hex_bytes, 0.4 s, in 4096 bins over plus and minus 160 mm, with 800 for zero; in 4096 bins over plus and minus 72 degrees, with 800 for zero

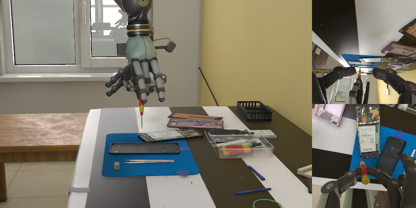R -35 237 1151, 5 99 -9, 37 -10 -92, 5, tips 0 -12 144, 23 78 145, 0 11 146, -23 78 145. L -35 266 1324, 4 70 -71, 100 0 6, 29, tips 0 25 129, 23 -102 129, 0 -22 131, -23 -103 129. Base. Camera 1051, 0 22 97, 100 0 0

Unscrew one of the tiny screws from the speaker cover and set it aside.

8077F08147E1784D0AFFF800800800800800800800800800800800800800800800800800800C4A800800800800800800800800800800800800800800800
